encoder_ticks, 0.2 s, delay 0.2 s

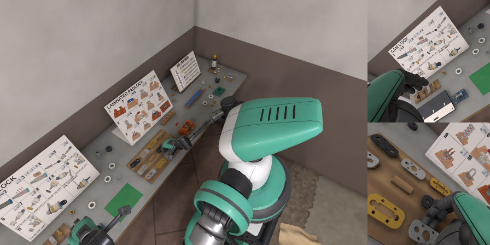R joints 68 33 -91 109 23 -77 85, 476 -30 22, 4 -1 -100, 100 0 4, 28, tips 15 24 124, 24 67 125, 6 68 125, -10 40 65, -21 39 58. L joints -1 67 63 114 81 -111 3, 328 498 381, 0 0 -100, -100 0 0, 96, tips 15 12 123, 21 -106 124, 4 -106 125, -13 -107 122, -28 -104 102. Torso joints 253. Base. Camera 12 469 1127, 37 -52 -77, -82 -57 0
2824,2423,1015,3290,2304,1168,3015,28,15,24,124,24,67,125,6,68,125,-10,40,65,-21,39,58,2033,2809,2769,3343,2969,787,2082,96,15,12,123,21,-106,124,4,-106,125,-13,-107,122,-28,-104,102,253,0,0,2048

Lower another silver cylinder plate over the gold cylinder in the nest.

2837,2435,1030,3314,2322,1150,3004,13,16,38,121,23,61,123,6,62,123,-10,40,61,-20,39,55,2033,2809,2770,3343,2969,786,2082,96,15,12,123,21,-106,124,4,-106,125,-13,-107,122,-28,-104,102,253,0,0,2048
